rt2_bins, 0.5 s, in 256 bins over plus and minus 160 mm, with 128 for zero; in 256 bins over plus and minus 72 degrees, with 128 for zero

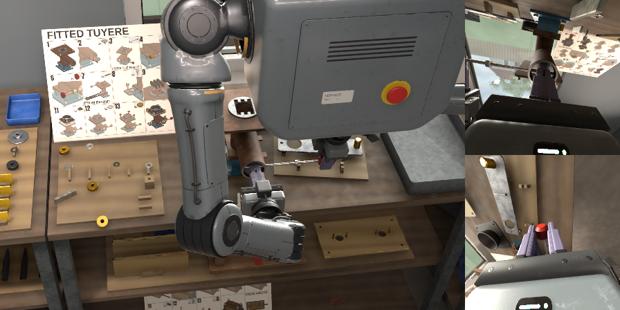R 262 -103 920, 29 0 -96, -96 0 -29, 24. L 243 75 916, 100 -1 -7, 1 100 0, 3. Base. Camera -872 362 2075, 71 -15 -69, -17 -99 4

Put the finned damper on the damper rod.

0 128 130 128 128 128 128 252 129 126 128 128 128 128 255 128 128 128
